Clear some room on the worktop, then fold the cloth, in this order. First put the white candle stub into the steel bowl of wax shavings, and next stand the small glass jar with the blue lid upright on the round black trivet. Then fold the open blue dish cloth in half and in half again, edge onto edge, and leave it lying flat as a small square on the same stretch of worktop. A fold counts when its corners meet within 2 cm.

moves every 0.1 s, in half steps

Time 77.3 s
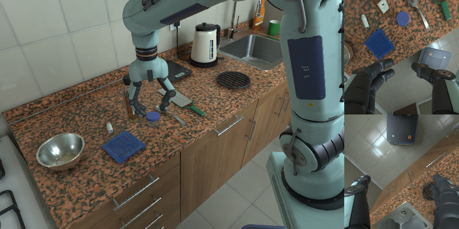C539 R643590467500600500400500507152t500408677i515590678m485590678e694517394 L478613400500600499597501522040t500535676i515472677m485472677e547512351

L423526511501492502500t500497500i500501500m500501500
L424528515501492504500t500498500i500497501m500497501
L427530518501492504500
L432532523499492503500
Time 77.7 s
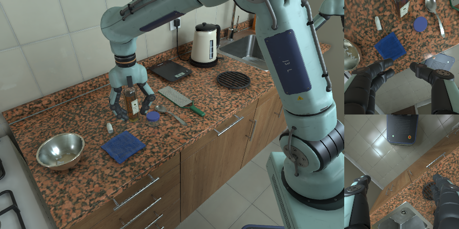C539 R643590467500600500400500507152t500408677i515590678m485590678e694517394 L464618403499600499596501527040t500532676i515470678m485470678e538517366

L435534526499492503500
L443532529501494502500
L452528525501494502500
L461524526501494502500
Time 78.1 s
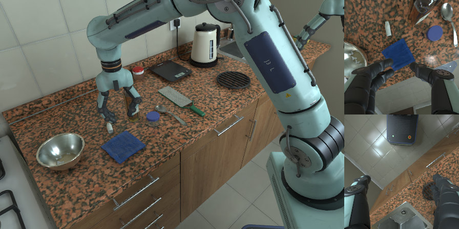C539 R643590466500600500400500507152t500408677i515590678m485590678e694518394 L450626409499600498595502533040t500532676i515470678m485470678e529525379

L464524529
L465526531501496502500
L465528531501496502500
L468528532501496502500
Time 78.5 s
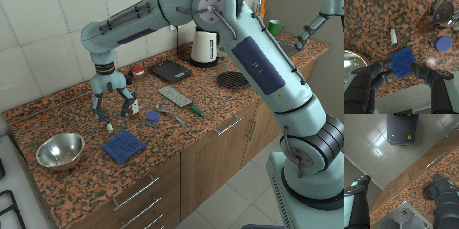C539 R643590467500600500400500507152t500408677i515590678m485590678e694518394 L443631415498600498594502535040t500532676i515470678m485470678e523533387

L470526533503496501500
L473526536503496501500
L473528536501496502500
L474528538500496500500
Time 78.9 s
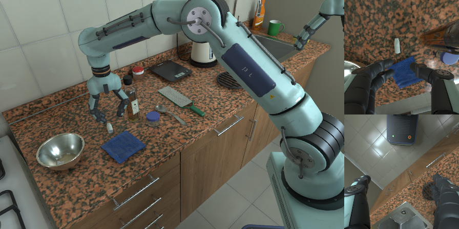C539 R643590466500600500400500507152t500408677i515590678m485590678e694518394 L437636423498600499592502538040t500532676i515470678m485470678e518542393

L476528537500496500500
L477526535501496502500
L478524532501496502500
L485516523
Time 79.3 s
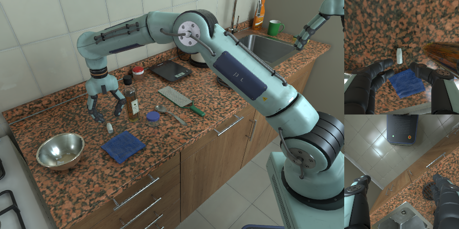C539 R643590467500600500400500507152t500408677i515590678m485590678e694518394 L432643431498600499591502541040t500532676i515470678m485470678e513551399

hold
hold
L502498499
hold
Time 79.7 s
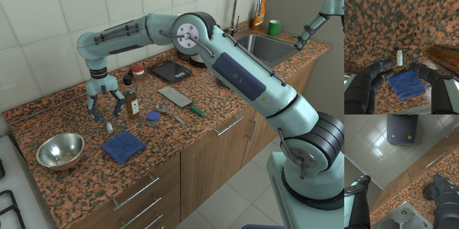C539 R643590466500600500400500507152t500408677i515590678m485590678e694518394 L431643431498600499591502541040t500532676i515470678m485470678e512553399

L500504500
L497520497500504500500
L496536495500508500500
L496540495500508500500
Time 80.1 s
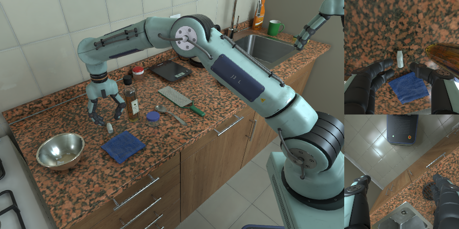C539 R643590466500600500400500507152t500408677i515590678m485590678e694518394 L431647431498600499592502538040t500532676i515470678m485470678e511554400

L496536495500506500500
L499530496
L499528498
L500526500
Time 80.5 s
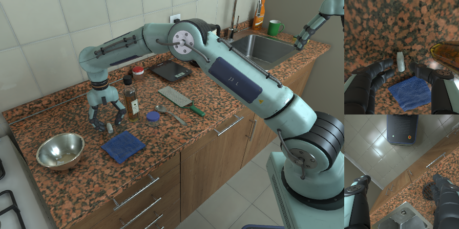C539 R643590467500600500400500507152t500408677i515590678m485590678e694518394 L430655430498600499593502536040t500532676i515470678m485470678e510557400

L499526498
L499522498
L500518500
L500510500
